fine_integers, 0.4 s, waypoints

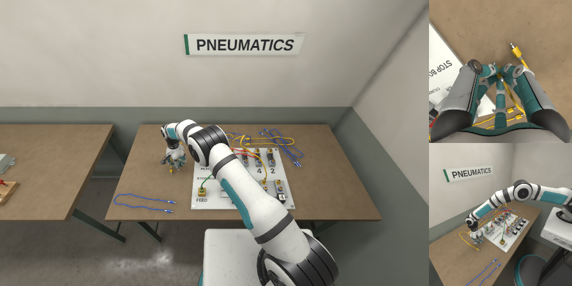R 586 400 56, -12 -2 -99, 98 15 -12, 11, tips 0 -18 145, 12 -5 147, 8 9 146, -6 9 145, -13 -5 148. Base. Camera 20 190 933, 64 0 -77, 0 -100 0
58627,40031,5600,-19887,-23243,1431,1130,0,-1808,14458,1216,-478,14696,793,949,14641,-583,874,14484,-1266,-476,14752,0,0,0

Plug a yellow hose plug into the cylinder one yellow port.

59494,40200,2839,-19893,-23249,1409,0,0,-1740,14445,487,-121,14259,215,352,14219,-353,468,14243,-273,-79,14213,-2,3,3
